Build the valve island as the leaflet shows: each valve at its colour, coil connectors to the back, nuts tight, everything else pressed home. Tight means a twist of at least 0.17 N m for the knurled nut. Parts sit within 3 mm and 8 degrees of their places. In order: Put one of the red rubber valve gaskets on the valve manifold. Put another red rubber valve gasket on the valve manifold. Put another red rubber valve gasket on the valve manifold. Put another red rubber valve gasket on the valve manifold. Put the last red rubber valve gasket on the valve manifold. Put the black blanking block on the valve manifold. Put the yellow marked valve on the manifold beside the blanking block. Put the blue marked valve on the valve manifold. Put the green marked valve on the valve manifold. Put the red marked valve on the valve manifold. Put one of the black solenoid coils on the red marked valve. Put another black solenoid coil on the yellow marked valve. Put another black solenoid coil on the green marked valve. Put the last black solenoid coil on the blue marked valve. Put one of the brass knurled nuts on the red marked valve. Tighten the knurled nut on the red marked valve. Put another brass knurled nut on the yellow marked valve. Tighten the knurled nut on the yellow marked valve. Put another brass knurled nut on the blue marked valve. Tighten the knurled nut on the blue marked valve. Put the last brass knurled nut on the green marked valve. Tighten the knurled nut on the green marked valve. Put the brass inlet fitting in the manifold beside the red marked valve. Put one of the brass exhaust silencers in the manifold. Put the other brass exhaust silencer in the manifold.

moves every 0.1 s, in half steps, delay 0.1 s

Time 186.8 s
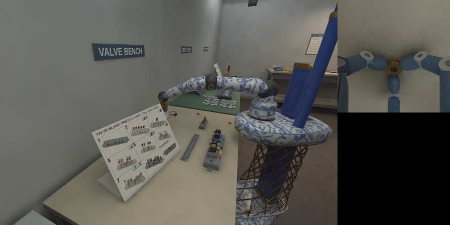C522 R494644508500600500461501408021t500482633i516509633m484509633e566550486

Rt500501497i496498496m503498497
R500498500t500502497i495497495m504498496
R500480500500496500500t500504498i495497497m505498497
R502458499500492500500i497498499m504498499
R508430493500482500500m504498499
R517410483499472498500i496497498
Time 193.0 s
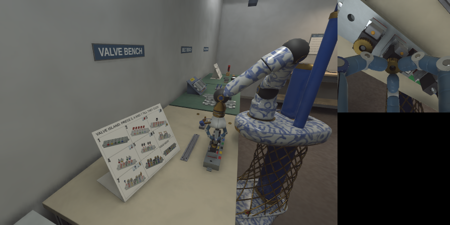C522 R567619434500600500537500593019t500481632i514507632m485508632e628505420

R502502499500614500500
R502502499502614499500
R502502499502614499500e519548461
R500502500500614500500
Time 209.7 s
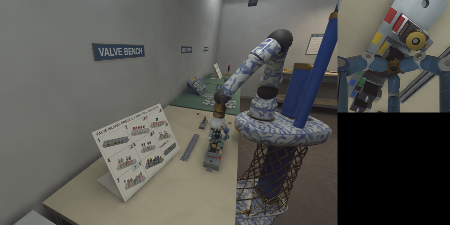C522 R567620434500600501410500544019t500482632i515508631m485509631e620495435

R501502502500614500500
R501502502500612500500e521524460
R501502502500612500500
R501502502500610500500
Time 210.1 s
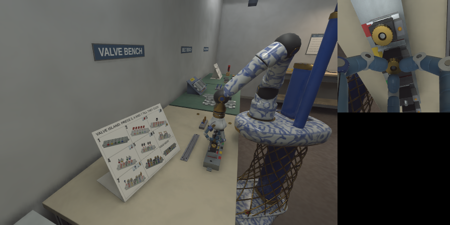C522 R567620434500600501473499596019t500482632i515509631m485508631e624499427

R501502502500610500500t500503498i495498497m503498498
R500502500500612500500t500504498i494497497m505497498e521532460
R500502500502612499500
R500502500502614499500
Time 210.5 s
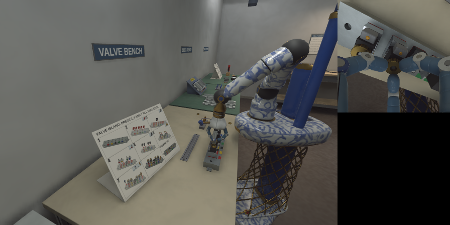C522 R567620434500600500553500585019t500482632i515509631m485508632e628505420

R501502502500612500500t500505498i493497496m506496497
R501502502500612500500
R500502500500606500500e515534471
R500502500500566500500t500505498m504493497
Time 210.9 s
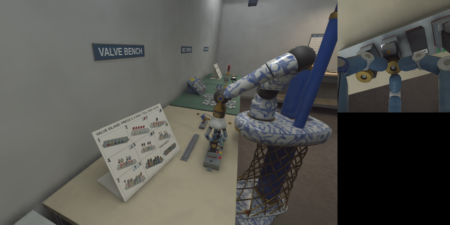C522 R567620434500600500598500518019t500482632i515507632m486511632e631511414

R500502500500524500500t500504498i493499496m502493497
Rt500503498i493500497
Ri494501497m501493497
Rt500502499i495501498m501496498
Rt500501500i498500500m501499500
R500500500t500499500i501500500m500501500
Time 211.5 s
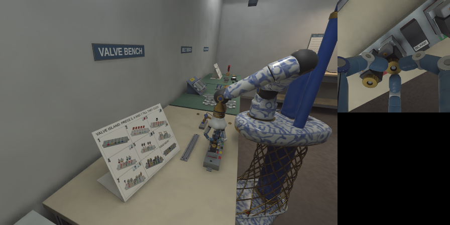C522 R567620434499600500600501498019t500483632i516507631m486511632e632514411

Rt500498500i501501500m499501500
Rt500497500i502501500m498501500
Rt500497500i503502500m497502500
Rt500497500i503503500m496501500
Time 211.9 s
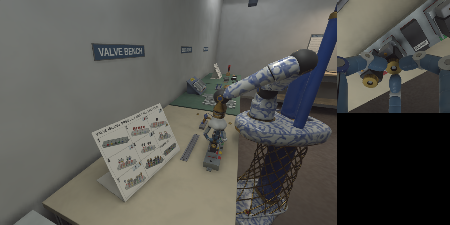C522 R567620434499600500600501498022t500481632i517507632m485511632e632514411

Rt500497500i502503500
Ri501502501m497499500
hold
R501500502500498500500i501501501
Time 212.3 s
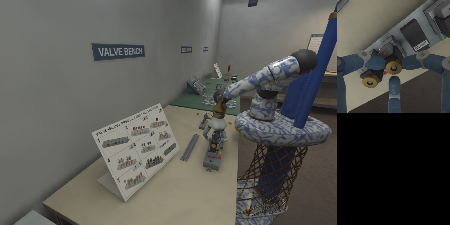C522 R567620434499600500600501498029t500477632i519510632m481512632e632514411

R500500500500482500500i500501500
R500500500502462499500
R500498500500430500500
R500498500500402500500e490472523
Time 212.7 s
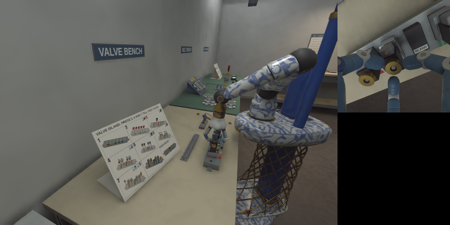C522 R567620434500600501598500519030t500477632i519511632m480511632e632513412

R501500502500390500500
R500500500500388500500
R498498501500388500500e485472529
R500498500500388500500
